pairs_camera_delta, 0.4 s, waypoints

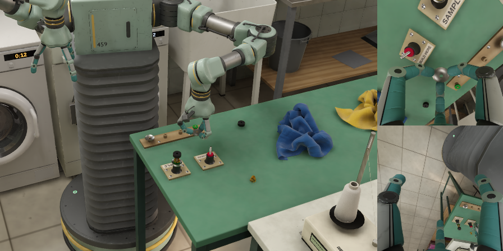R -415 -188 1695, -4 81 59, 97 -10 21, 142, tips 0 -82 147, 71 41 147, -71 41 147. L 31 28 1749, -4 81 59, -100 -4 -2, 27, tips 0 24 133, 18 -10 132, -17 -9 131. Camera 1118, 4 -81 -59

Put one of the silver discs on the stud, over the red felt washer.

R: position x=+0 y=+0 z=+0 | L: position x=+42 y=+29 z=-54 rotation rx=-0.2 ry=+0.2 rz=-0.1 grip=-15 thumb thumb_x=+0 thumb_y=-3 thumb_z=-2 index index_x=-6 index_y=+2 index_z=-3 middle middle_x=+4 middle_y=+2 middle_z=-2
